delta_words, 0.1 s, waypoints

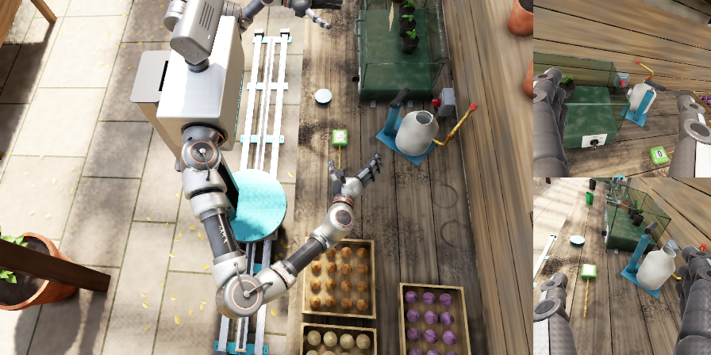R 149 1100 521, 29 27 92, 92 -36 -18, 126, tips 0 -75 145, 23 74 147, 0 74 147, -23 74 147. L 117 1008 1061, 92 15 -37, -34 -19 -92, 126, tips 0 76 145, 23 -74 147, 0 -74 147, -23 -74 147. Base. Camera 2253, -10 91 40, 99 11 0

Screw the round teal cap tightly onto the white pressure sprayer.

hold
